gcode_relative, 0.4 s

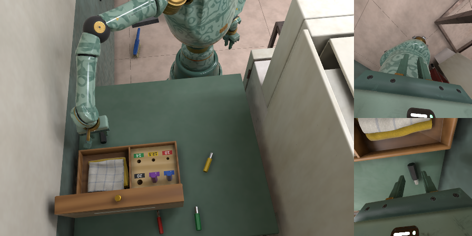R 107 -741 933, -10 10 -99, -60 -80 -2, 44. L 39 256 566, -1 0 -100, 99 -16 -1, 24. Base. Camera 751 -957 2086, -35 36 -87, 74 67 -2

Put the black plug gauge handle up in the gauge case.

T1 G91 G1 X-0.2 Y0.5 Z-11.6 A1.1 B2.3 C0.3 S43.8
